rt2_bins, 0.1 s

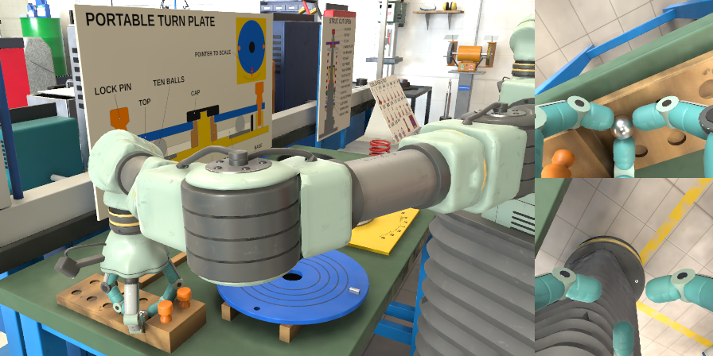R 342 -313 169, 0 0 -100, -83 -56 0, 40, tips 0 -28 133, 24 14 133, -24 13 133. L 294 608 15, 0 0 -100, 82 57 0, 18, tips 0 17 132, 15 -9 132, -15 -8 132. Base. Camera -299 743 424, 82 -48 -31, -50 -87 1

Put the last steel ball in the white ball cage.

0 128 128 128 128 128 128 184 128 128 128 128 128 128 128 128 128 128 128 128 128 128 128 235 128 126 128 126 130 128 130 129 128 128 128 128
